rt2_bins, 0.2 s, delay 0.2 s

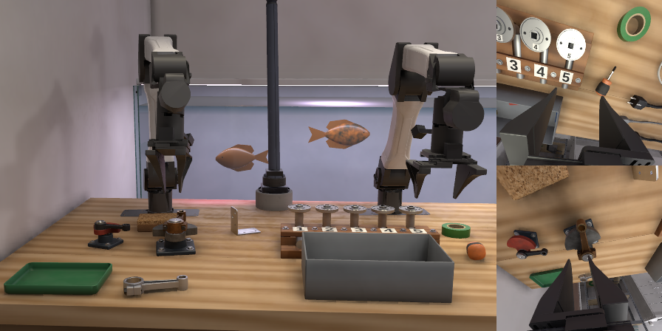R 330 -241 127, 28 -1 -96, 7 100 1, 30. L 399 297 128, 0 -1 -100, 4 100 -1, 75. Camera 1541 -118 387, -98 3 -17, 3 100 0

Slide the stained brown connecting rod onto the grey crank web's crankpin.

0 128 128 129 128 128 127 153 128 128 128 128 128 128 0
